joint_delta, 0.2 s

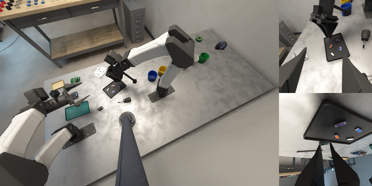R joints 46 -5 133 16 84 -8, 285 -50 45, 34 50 -80, -83 56 0, 19. L joints -4 -36 156 29 24 93, 233 137 161, 26 -90 -35, -88 -8 -47, 75. Camera -107 -28 622, 36 -19 -91, -47 -88 0

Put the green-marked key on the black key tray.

R506537487507509501496
